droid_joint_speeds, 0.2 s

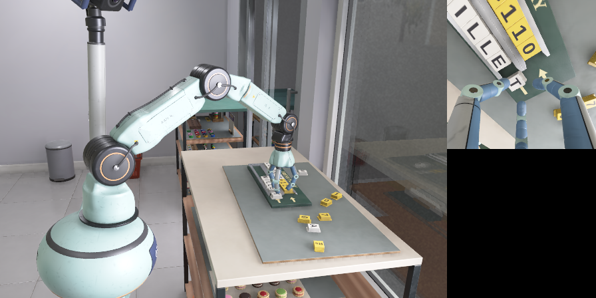R joints -20 49 71 -2 56 86, 582 215 69, -1 -1 -100, 43 -90 0, 46, tips 0 -31 147, 26 15 146, -27 15 146. Torso joints 320. Base. Camera 102 -1073 658, 19 93 -31, 98 -20 1

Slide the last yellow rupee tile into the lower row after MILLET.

[0.28, -0.12, 0.12, 0.01, 0.10, 0.10, 0.68, 0.000, 0.000, 0.000, 0.000, 0.000, 0.000, 0.000, 0.000, 0.000, 0.000, 0.000, 0.000, 0.00]
